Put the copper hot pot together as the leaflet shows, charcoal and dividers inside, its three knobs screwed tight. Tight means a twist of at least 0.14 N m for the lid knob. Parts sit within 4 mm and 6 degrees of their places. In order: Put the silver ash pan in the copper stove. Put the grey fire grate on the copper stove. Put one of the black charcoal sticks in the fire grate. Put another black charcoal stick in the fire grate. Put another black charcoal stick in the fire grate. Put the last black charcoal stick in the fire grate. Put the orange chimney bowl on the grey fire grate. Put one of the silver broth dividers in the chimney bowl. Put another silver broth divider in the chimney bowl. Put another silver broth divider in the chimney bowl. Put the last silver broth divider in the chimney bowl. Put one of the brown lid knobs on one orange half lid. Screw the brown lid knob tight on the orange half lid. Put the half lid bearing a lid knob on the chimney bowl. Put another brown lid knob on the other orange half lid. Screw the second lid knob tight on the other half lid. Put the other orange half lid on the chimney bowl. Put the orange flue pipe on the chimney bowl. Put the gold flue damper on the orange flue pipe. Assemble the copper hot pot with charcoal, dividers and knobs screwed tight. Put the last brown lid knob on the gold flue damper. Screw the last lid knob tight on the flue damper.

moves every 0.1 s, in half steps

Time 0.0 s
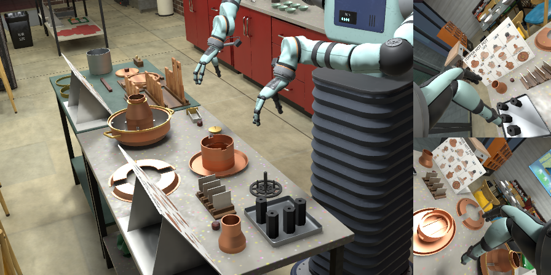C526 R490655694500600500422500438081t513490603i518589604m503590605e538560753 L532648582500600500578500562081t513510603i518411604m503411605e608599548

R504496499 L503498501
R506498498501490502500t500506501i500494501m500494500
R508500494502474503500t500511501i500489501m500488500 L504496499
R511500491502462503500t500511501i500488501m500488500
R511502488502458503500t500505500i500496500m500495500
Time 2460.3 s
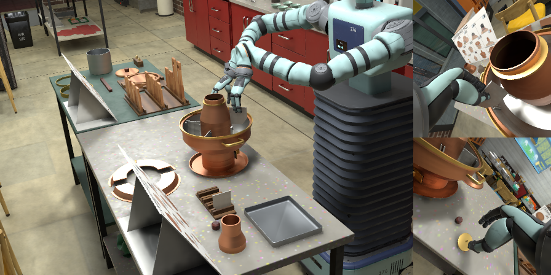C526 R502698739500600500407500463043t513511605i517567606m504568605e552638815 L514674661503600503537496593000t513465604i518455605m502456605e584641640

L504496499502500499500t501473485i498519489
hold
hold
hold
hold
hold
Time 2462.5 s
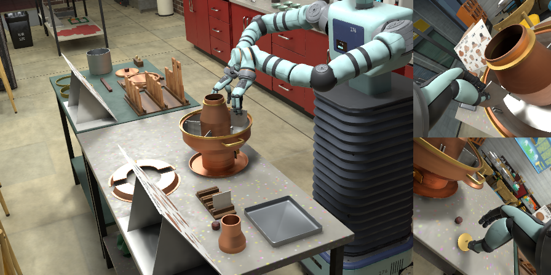C526 R502698739500600500407500463043t513511605i517567606m504568605e552638815 L515677661498600493546507588000t513465604i518456605m502456605e585641637

L503502501
L504504499
L504506499
L504506499
L504508499
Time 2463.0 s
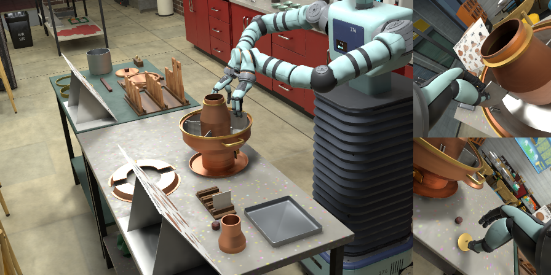C526 R502698739500600500407500463043t513511605i517567606m504568605e552638815 L515679661498600493546507588000t513465604i518456605m502456605e585642638

L504508499
L503504498
hold
L504496499
hold
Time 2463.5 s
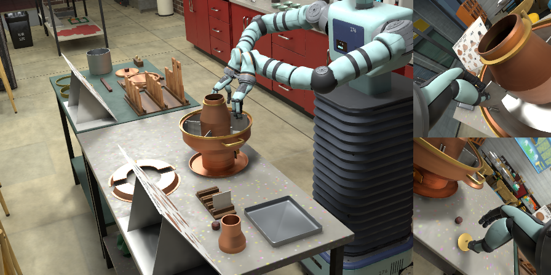C526 R502698739500600500407500463043t513511605i517567606m504568605e552638815 L515681661498600493546507588000t513465604i518456605m502456605e585643638

hold
L503496501
L503498501501498497500
L503500501499498496500
L502500499
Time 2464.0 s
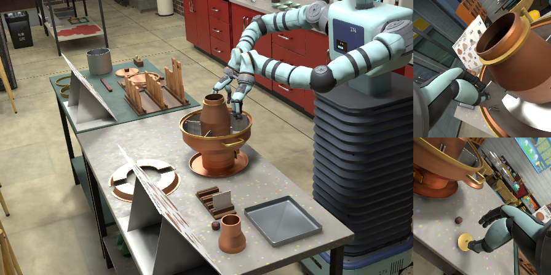C526 R502698739500600500407500463043t513511605i517567606m504568605e552638815 L515681661501600492545507589000t513465604i518456605m502456605e585643639

L503500501
L504500499
L504502499
hold
L504502499
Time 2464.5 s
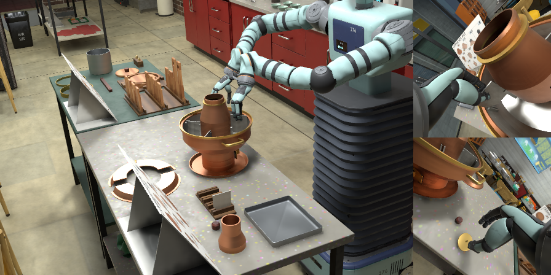C526 R502698739500600500407500463043t513511605i517567606m504568605e552638815 L515682661500600492545507589000t513465604i518456605m502456605e585643639

L504504499
L504506499
L502506499
L502506499
L504506499
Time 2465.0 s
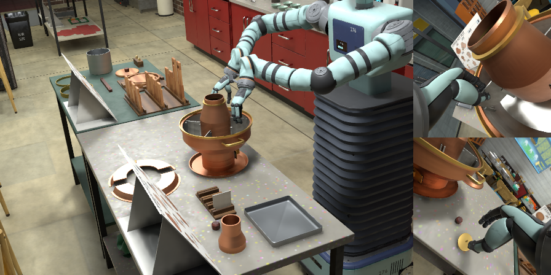C526 R502698739500600500407500463043t513511605i517567606m504568605e552638815 L515685661501600492545507589000t513465604i518456605m502456605e585644640

L504506499
L504506499
L504506499
L504506499
L503508501
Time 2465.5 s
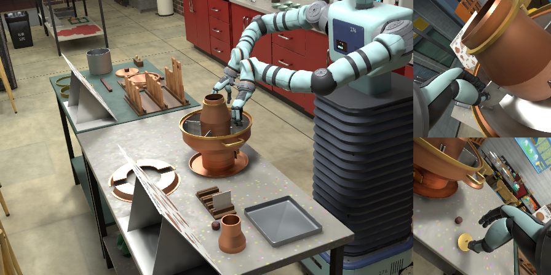C526 R502698739500600500407500463043t513511605i517567606m504568605e552638815 L515688661500600492545507589000t513465604i518455605m502456605e586646640

L503508501
L504506499
L504506499
L504506499
L504506499
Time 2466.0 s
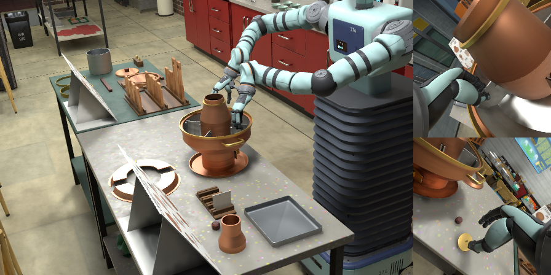C526 R502698739500600500407500463043t513511605i517567606m504568605e552638815 L515691661501600492545507589000t513465604i518455605m502456605e586647640

L503506501
L503504501
L504502499
hold
hold
hold
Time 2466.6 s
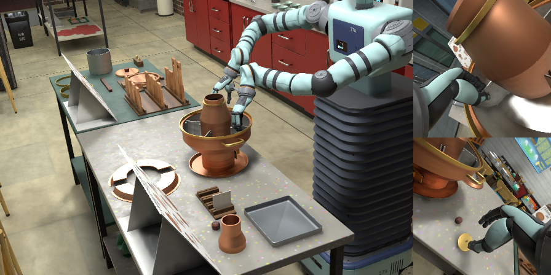C526 R502698739500600500407500463043t513511605i517567606m504568605e552638815 L515693661500600492545507589000t513465604i518455605m502456605e586648641

R506472487500488500500t500506500i500494499m500495500 L503494501t500486494i499511495m501505497
R507446474500476500500t500512500i500488499m500489500 Lt499500500i500501500m500501500
R508426466500468500500t500512500i500488500m500488500 Lt500501500i500499500m500499500
R509416460500462500500t500503500i500498500m500499500 Lt500501500i499499500m500499500
R508412458500460500500t501511497i500493498m500497499 Lt500501499i500498499m500498499
